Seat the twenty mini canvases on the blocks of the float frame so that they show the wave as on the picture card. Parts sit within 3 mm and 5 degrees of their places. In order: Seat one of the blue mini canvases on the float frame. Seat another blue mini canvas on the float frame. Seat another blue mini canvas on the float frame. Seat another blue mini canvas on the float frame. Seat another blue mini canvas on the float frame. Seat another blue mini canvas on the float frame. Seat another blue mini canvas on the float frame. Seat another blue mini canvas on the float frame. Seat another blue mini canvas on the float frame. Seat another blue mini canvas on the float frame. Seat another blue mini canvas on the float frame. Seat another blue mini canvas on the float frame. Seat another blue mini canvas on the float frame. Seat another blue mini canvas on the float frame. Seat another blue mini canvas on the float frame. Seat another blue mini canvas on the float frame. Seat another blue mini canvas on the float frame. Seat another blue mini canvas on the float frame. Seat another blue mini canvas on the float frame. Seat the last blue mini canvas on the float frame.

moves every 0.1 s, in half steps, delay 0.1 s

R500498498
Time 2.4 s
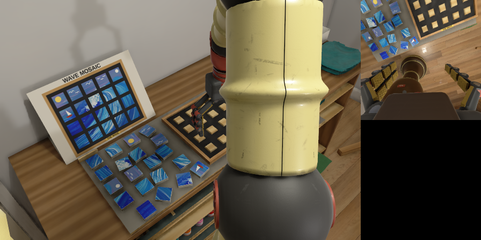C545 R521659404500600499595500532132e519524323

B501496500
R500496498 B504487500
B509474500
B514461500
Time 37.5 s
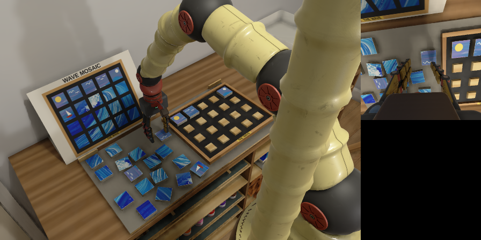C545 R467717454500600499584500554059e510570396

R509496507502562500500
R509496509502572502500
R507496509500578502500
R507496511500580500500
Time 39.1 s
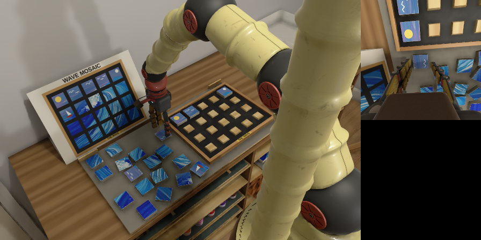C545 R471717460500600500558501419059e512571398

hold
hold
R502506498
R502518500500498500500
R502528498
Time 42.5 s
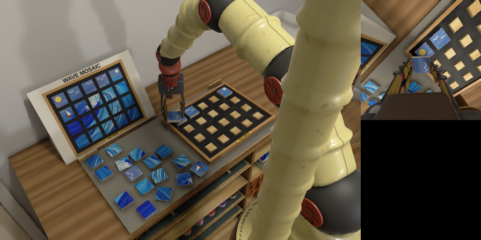C545 R484710472500600499600500505050e520569403

R541496536502416500500
R543496536502414500500
R541496534500414498500
R541496534500414498500
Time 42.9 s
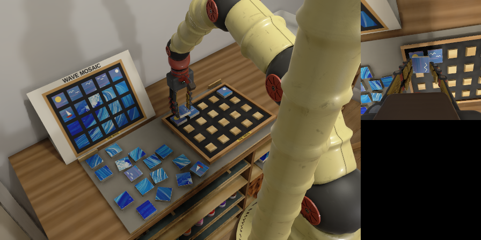C545 R492710480500600500580501560050e524571407

R539496536500414498500
R541496536500416500500
R541498534500416500500
R543496538502414500500
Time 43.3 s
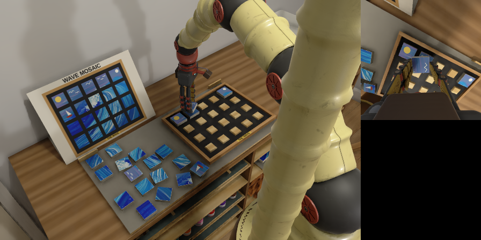C545 R500711487500600499532501595050e528574410

R541496536502414500500
R541500536500416500500
R539504534500418498500
R535512529500428498500
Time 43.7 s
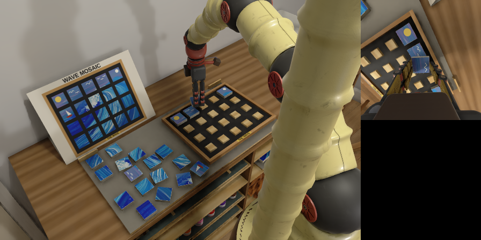C545 R509711496501600499466501594050e534578415

R528514525502442500500
R519514514502462500500
R512508505502480500500
Re497512516
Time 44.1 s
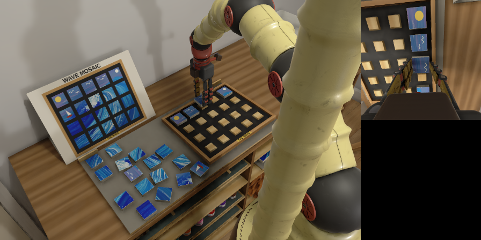C545 R513715499501600500440501580050e536581418

R502498498500498500500
hold
hold
hold
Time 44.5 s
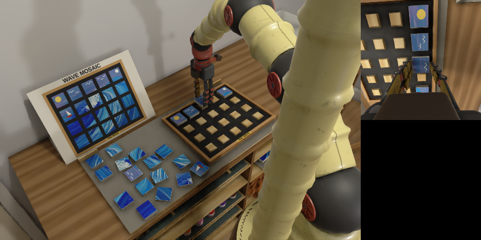C545 R513715499501600500439501579050e535581418

R502504498
R502512498500498500500
R502520498
R502520500
R502518498
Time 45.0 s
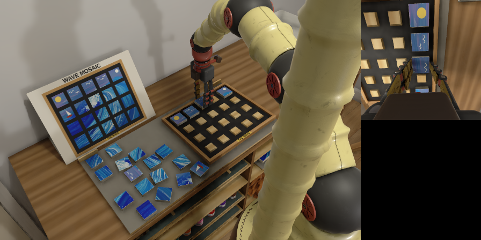C545 R513717499501600500438501579050e535583419

R502514498
R502508498
R502506498500500500510
hold
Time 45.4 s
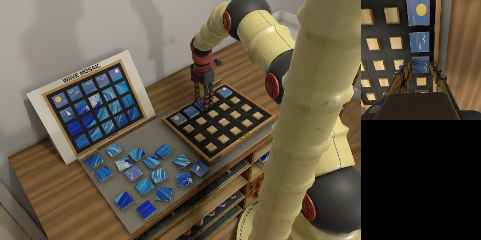C545 R513721499501600500438501579050e535586420

hold
hold
hold
R502496498502500500495
